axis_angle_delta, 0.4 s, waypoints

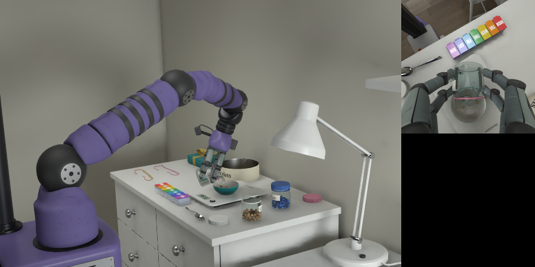R 592 266 904, -33 18 -93, 49 87 0, 48, tips 19 -31 146, 18 33 146, -18 33 146, -18 -32 146. Camera -267 -1308 1426, 46 86 -21, 88 -48 -4

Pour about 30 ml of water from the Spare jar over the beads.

position: 0.3 -0.2 0.1; rotation: 0.49 0.87 -0.07 5.6; gripper: 3.3; thumb: 0.0 1.3 -0.3; index: 0.0 -1.9 -0.5; middle: 0.0 -2.0 -0.5; ring: 0.0 1.8 -0.5
